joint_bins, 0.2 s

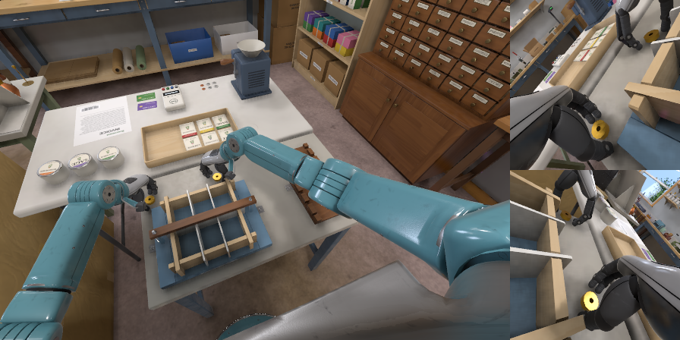R joints 52 8 -48 49 51 -47 -24, 602 -65 16, 0 0 -100, 71 71 0, 44, tips 15 18 125, 24 76 126, 6 76 125. L joints 37 12 -27 68 25 -55 -3, 591 159 15, 0 -1 -100, -93 37 0, 44, tips 16 -17 124, 24 -76 125, 6 -76 125. Torso joints 323. Base. Camera 133 -27 622, 58 -22 -78, -36 -93 0

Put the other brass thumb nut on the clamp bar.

128 128 128 128 128 128 128 92 128 134 128 128 123 128 128 124 128 128 128 128 128 128 128 128 94 128 123 128 128 132 128 128 133 128 128 128 128 128
